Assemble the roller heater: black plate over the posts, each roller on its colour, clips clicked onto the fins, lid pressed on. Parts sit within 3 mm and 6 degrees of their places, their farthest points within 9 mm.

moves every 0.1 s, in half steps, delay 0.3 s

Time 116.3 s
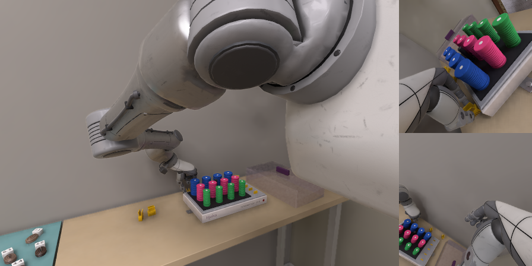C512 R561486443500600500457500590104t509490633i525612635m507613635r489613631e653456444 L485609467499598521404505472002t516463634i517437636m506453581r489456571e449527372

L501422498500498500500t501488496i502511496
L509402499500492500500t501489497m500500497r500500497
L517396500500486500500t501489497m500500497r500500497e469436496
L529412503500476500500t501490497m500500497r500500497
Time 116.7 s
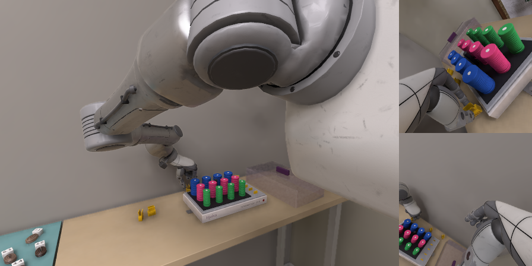C512 R561486443500600500457500590104t509490633i525612635m507613635r489613631e653456444 L485602467498598521404504472001t516463634i518439635m507453578r489456570e447523371

L536438506500466500500t501490497m500500497r500500497
L545466507500460500500t501490497m500500497r500499497
L546480508500460500500
L547492506501460498500t501490497m500500497r500499497
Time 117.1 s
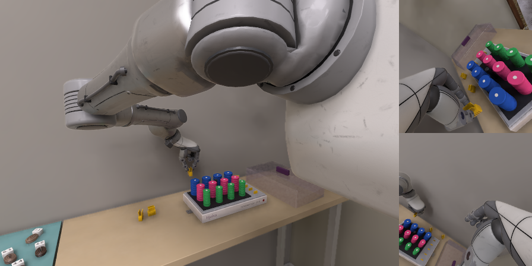C512 R561486443500600500457500590104t509490633i525612635m507613635r489613631e653456444 L489584467495598521408504460000t517462634i518438635m507452575r489456566e440511370

L546498508501460498500
L546500508501460498500t501490497m500500497r500499498
L546500508503460499500
L544500509502458501500t501490497m500499497r500499499
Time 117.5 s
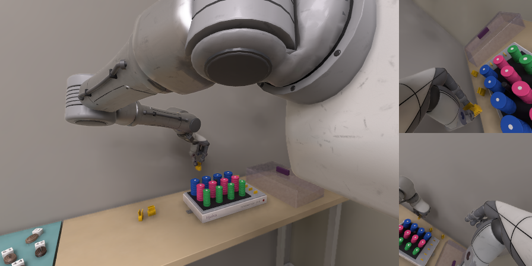C512 R561486443500600500457500590104t509490633i525612635m507613635r489613631e653456444 L498580470489598518423504436000t517462634i518438635m507452571r489455562e440509371

L544500509502458501500
L544500509502460501500
L544500509502460501500
L543502507500460500500
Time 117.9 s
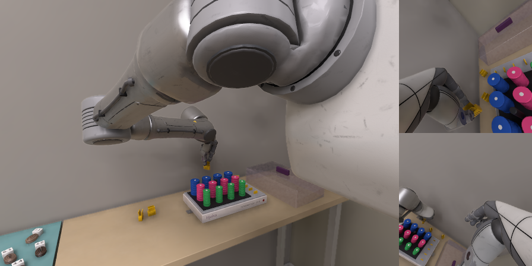C512 R561486443500600500457500590104t509490633i525612635m507613635r489613631e653456444 L506580472485598515445504417001t517462634i518438635m507452568r489454561e446520373

L545500507500460500500
L544500509500460500500
L544500509500460500500
L544500509501460503500
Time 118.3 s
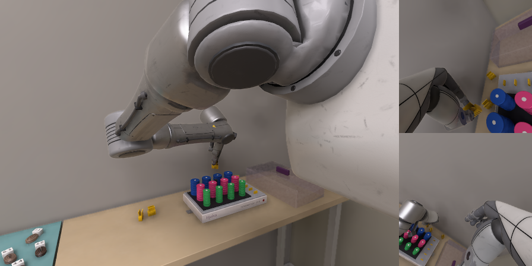C512 R561486443500600500457500590104t509490633i525612635m507613635r489613631e653456444 L515581474482598510470504405001t517462634i518438635m507451568r489454561e457529377

L543500507501460503500
L543500507500460500500e578506532
L542502508500460500500e580502531
L544506509499460502500e586500528
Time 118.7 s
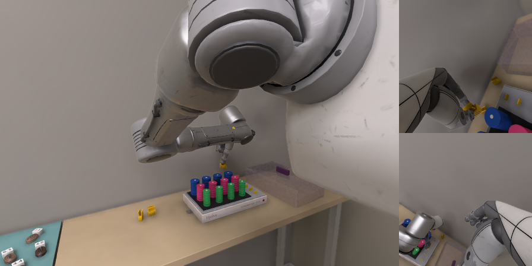C512 R561486443500600500457500590104t509490633i525612635m507613635r489613631e653456444 L524581476479598505498504400001t517462634i518438635m507451568r489454561e471534383

L544512509501460503500
L540526508502462501500e589496521
L536538506500468500500e578486521
L523540503500478500500e553480519
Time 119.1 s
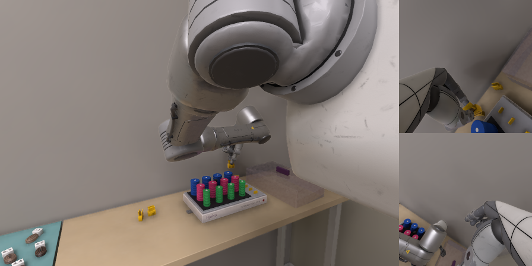C512 R561486443500600500457500590104t509490633i525612635m507613635r489613631e653456444 L533582478479598498527504404001t517462634i518438635m507451568r489454561e486535388

L511532500e526482515
L499518497502496501500e510488508
hold
hold
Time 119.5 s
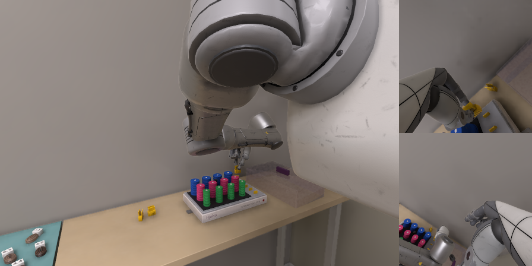C512 R562486443500600500457500590104t509490633i525612635m507613635r489613631e652456444 L540590480480598494545504411001t517462634i518438635m507451568r489454561e501534392

hold
L502508496502502501500
L502518496503502503500e508498501
L499526497503502503500e510492506
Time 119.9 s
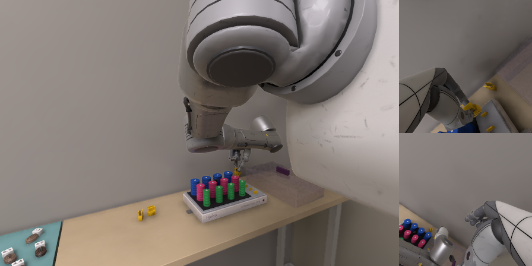C512 R561486443500600500457500590104t509490633i525612635m507613635r489613631e652456444 L539592480479598494546505411001t517462634i518438635m507451568r489454561e502532393

L499526497503500503500e510486508
L499524497e510490506
L499518497e509492504
hold
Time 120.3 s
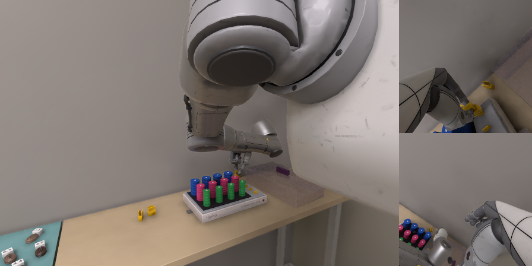C512 R561486443500600500457500590104t509490633i525612635m507613635r489613631e653456444 L540596480477597496545507411001t517462634i518438635m507451568r489454561e502532393

hold
hold
hold
L499512497t503486495i502513495m500500501e510496502
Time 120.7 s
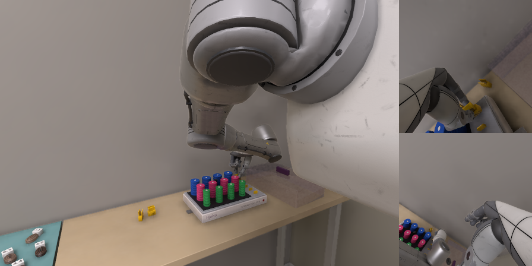C512 R561486443500600500457500590104t509490633i525612635m507613635r489613631e653456444 L540599480477597497545508411001t517462634i518438635m507451568r489454561e503530394

L499524497t504476490i504522490r500500501e513492505
L500534496t505470487i505529486e517490507
L500538496t505471487r499500500e520494504
L499538497t503472488i506528486e520504499
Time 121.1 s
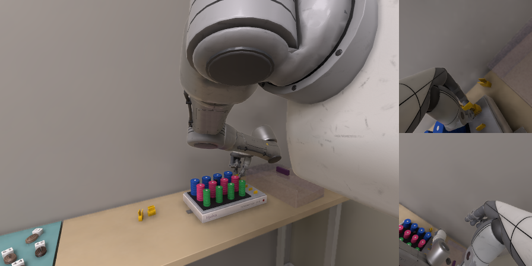C512 R561486443500600500457500590104t509490633i525612635m507613635r489613631e653456444 L540601480477597497545508411000t517461634i518439635m507451568r489454561e504530394

L499536497t503472488m500500499e515512495
L499522497t503472488r500499499
L497508497t503472488
L499496497t503472487
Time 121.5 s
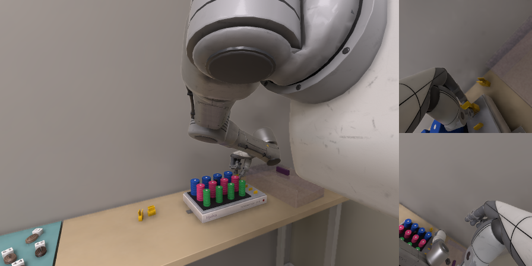C512 R562485441500600500457500590104t509490633i525612635m507613635r489613631e653456444 L540602480476597498545509411000t517459633i517440635m507451568r488454561e505526396

L499488497500500500500t503472487
L500488496t503471487
L500488496t503471487
Lt503471487
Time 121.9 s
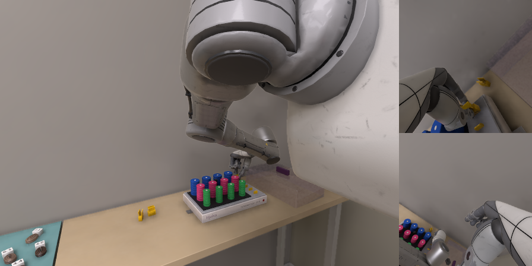C512 R561486444500600500457500590104t509490633i525612635m507613635r489613631e653457444 L540601480477597496545508411000t517460633i518440635m507451568r489453560e504526397

Lt503471487
Lt502478491i504522490
L499494497t500492498i501508498
L499496497t500501500i500499500
L500498496
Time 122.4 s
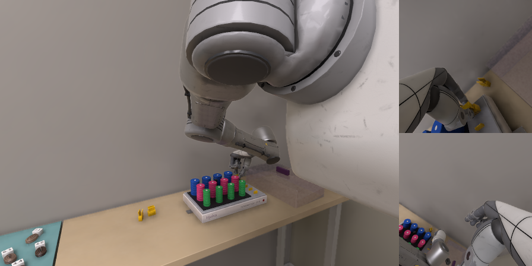C512 R562486443500600500457500590104t509490633i525612635m507613635r489613631e653456444 L540601480477597497545508411000t517460633i517440635m507451567r489453560e503526397

Lt500500499i500499499
Lt500500499
L499498497t500502500i500498500
L499492497t499507500i499493500m500501503r500501503
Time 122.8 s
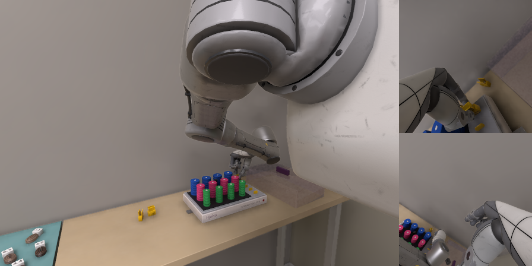C512 R562485443500600500457500590104t509490633i525612635m507613635r489613631e652456444 L540601480476597497545508411002t516462634i518438635m507451567r489453560e503526397

L500484496t498509500i498490500m500501505r501503507e500486506
L500464496501500498500t499506501m500501509e488468513
L495442496502500496500i499496501m500500505r500502507e476460516
L481418488502498494500m499499504r500501505e448454511
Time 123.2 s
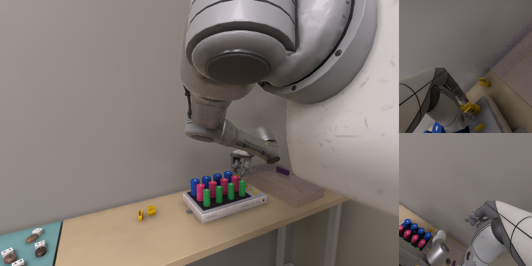C512 R561486443500600500457500590104t509490633i525612635m507613635r489613631e652456444 L539600480476597497545508411008t516467633i517434635m507452569r489454562e503526397

L462408478500498494500m499500502e423454503
L433424464500498494500m500500502e399464489
L408458451501498492500m500500502e382480471
L393490444m500500502e383496459
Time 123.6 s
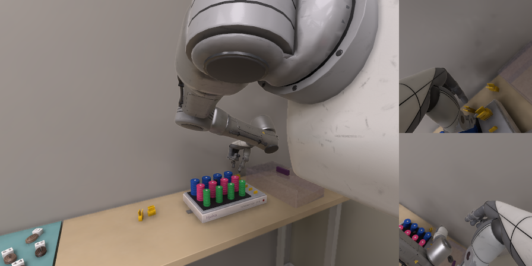C512 R562486443500600500457500590104t509490633i525612635m507613635r489613631e653456444 L538588479479598498546508412015t515471634i516427636m507452576r489457570e496518399

L391508440500498494500m500500502e387504448
L390518440500498494500m500500502e394506442
L391518440500498494500m500500502e397504434
L392518441500498496500e405502431
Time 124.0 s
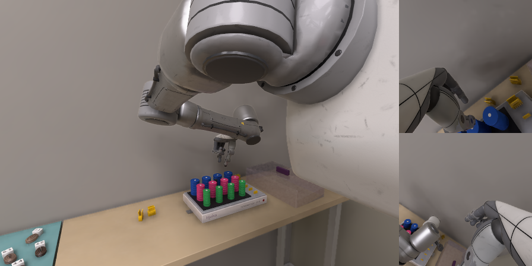C512 R561486443500600500457500590104t509490633i525612635m507613635r489613631e653456444 L520581469484599500547507412015t515471634i516427636m507453578r489457571e473513394

L392516441502498496500e413500428
L392518441500498494500e416498420
L392516441500498494500e421492418
L392516441502498494500e427492414
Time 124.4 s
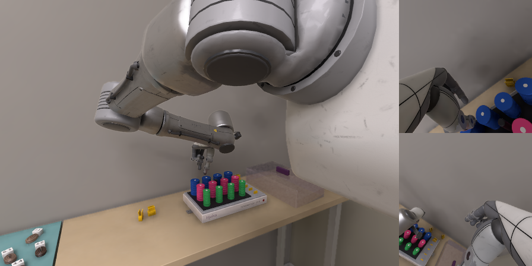C512 R561486443500600500457500590104t509490633i525612635m507613635r489613631e653456444 L498584458488599501548506413015t515471634i516427636m507453580r489457571e452513381

L394518442502498494500e434492413
L394520442502498494500e441492411
L395524444502500494500e449492412
L406540449502500494500e465506423
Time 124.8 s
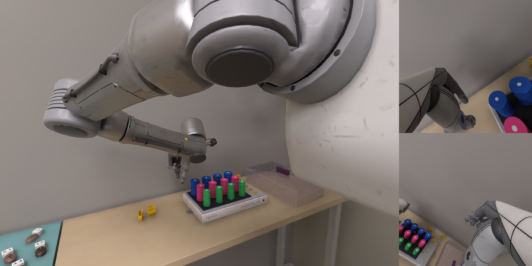C512 R561486443500600500457500590104t509490633i525612635m507613635r489613631e653456444 L476588446492600502549506413015t515471634i516427636m507453580r489457571e435512364

L422554457500498494500e479518440
L455552473e493524465
L481538488502500496500e500518485
L497522497503500499500
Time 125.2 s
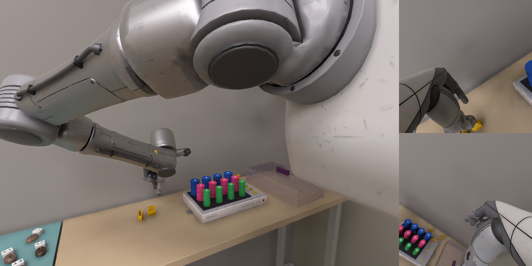C512 R561485443500600500457500590104t509490633i525612635m507613635r489613631e653456444 L456595436496600503550505414015t515471634i516427636m507453580r489457571e424511346

hold
hold
hold
L501504498t500499500i500502500
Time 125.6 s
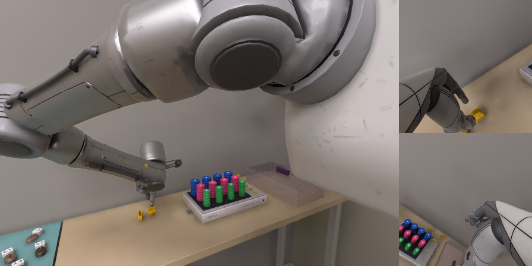C512 R561486443500600500457500590104t509490633i525612635m507613635r489613631e653456444 L452602434498600504550504414015t515471634i516427636m507453580r489457571e423515340

L500512500t500498500
L500524500
L501528498
L502526496
L503518497
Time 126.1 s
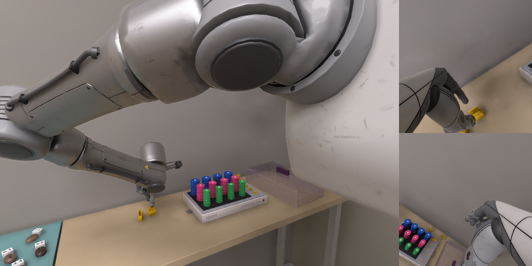C512 R561486443500600500457500590104t509490633i525612635m507613635r489613631e653456444 L452603434498600504551505414013t515470634i516428636m507453580r489457571e424516340

hold
hold
hold
L500500500t501496500i501505500
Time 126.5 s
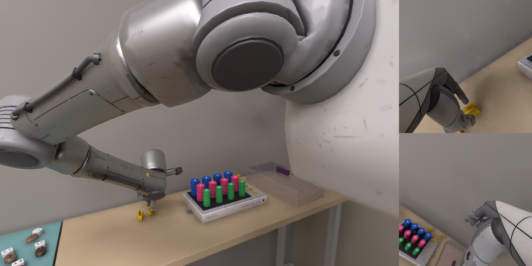C512 R561486443500600500457500590104t509490633i525612635m507613635r489613631e653456444 L452609434498600504551504414012t515469634i516429636m507453580r489457571e425520340

Lt501495500i501507500
L501500498t501495500i501507500
Lt501495500i501507500
Lt501496500i501507500
Lt501495500i501507500
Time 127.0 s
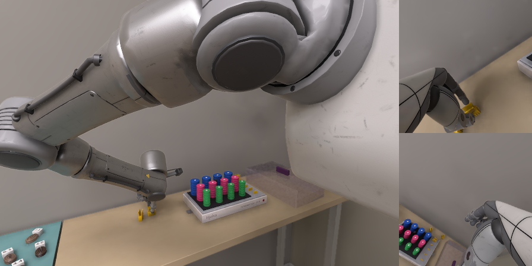C512 R561486443500600500457500590104t509490633i525612635m507613635r489613631e653456444 L452609434498600504551505414007t516466634i517433636m507453580r489457571e426520341

L501488498t500496499i500505498
L501476498t501492497i501509496m500500497r500499498
L502450501t501487495i501512494r500500497e490466504
L506426500t501488496m500500496r500500497e486450507
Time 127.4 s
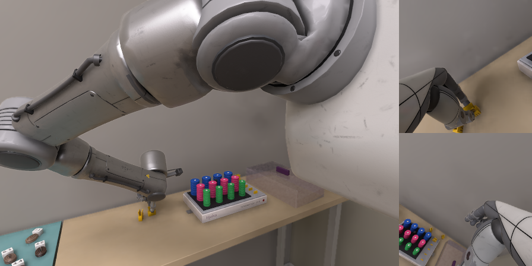C512 R561486443500600500457500590104t509490633i525612635m507613635r489613631e653456444 L452609434498600504551505414001t516463635i518438637m507453580r489457571e426520340

L521408506500502500500t501487496i502512496m500500497r500500497e488442514
L541408515t501488496m500500497r500500497
L567422527t501488496m500500497r500500497
L585444535498502499500t501488497m500500497r500499497
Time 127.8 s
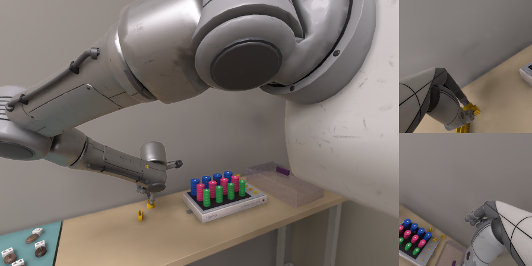C512 R561486443500600500457500590104t509490633i525612635m507613635r489613631e653456444 L452600434498600504551505414000t516462634i517439635m507453577r489456568e423514340

L597464542t501488497m500500497r500499497e537500578
L604478542t501488497m500500497r500499497e546506584
L606484543t501488496m500500497r500499497e554512585
L604484540500502500500t501488496m500500497e560518581
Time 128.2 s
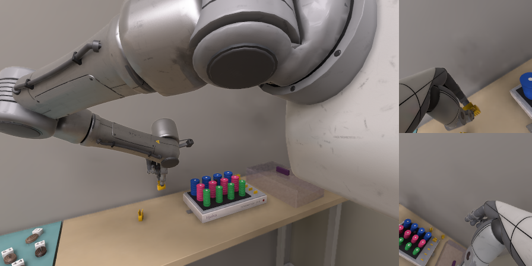C512 R561486443500600500457500590104t509490633i525612635m507613635r489613631e653456444 L464585439498600504549505413000t517462634i517439636m507453573r489456565e425508348

L604484542t501488496m500499497r500499499e566514581
L604484542t500488496r500499499e570510578
L602484542t500488496e575508576
L602484542502502501500t500488496e577508570
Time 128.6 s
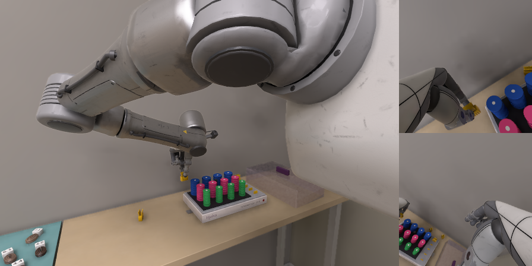C512 R561486443500600500457500590104t509490633i525612635m507613635r489613631e653456444 L485581448498600504549504413000t517462634i517439636m507452570r489455561e435510364

L602484542t500488497e581508566
L603484540t500488497e585502563
L603484540500502500500t500488496
L603488540t500488496
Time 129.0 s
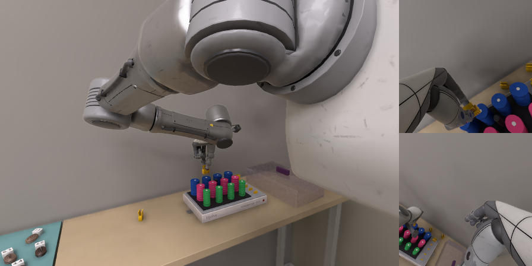C512 R561486443500600500457500590104t509490633i525612635m507613635r489613631e653456444 L506579457498600504548504412001t517462634i517439636m507451568r489454560e449511379

L598504540t500488496
L589526536t500488496e594520534
L567554525503502499500t500488496e577530518
L541570515t500488496e558538506
